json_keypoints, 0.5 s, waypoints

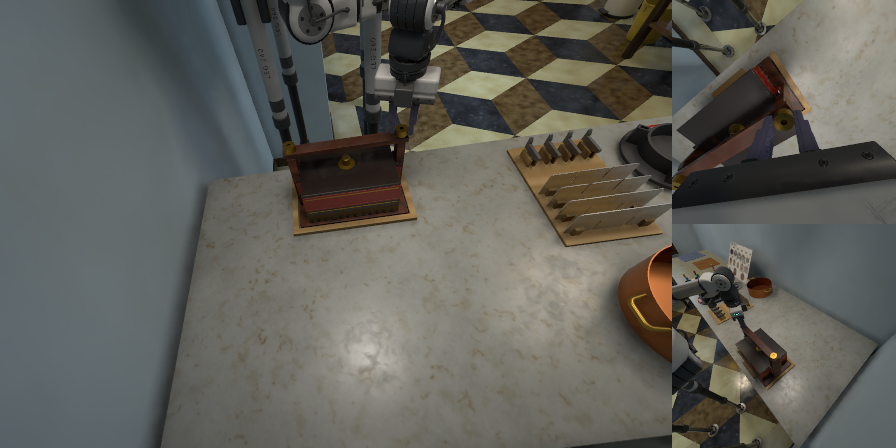R 475 194 202, 0 0 -100, 27 96 0, 27. Base. Camera 998 95 623, -56 -8 -83, 0 100 -9
{"arm": {"points": [474.4, 193.6, 321.6, 468.2, 170.9, 201.7, 480.9, 216.2, 201.6]}, "base": [0.0, 0.0, 0.000]}

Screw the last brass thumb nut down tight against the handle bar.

{"arm": {"points": [474.4, 193.5, 322.5, 473.0, 165.4, 202.5, 476.1, 221.5, 202.5]}}
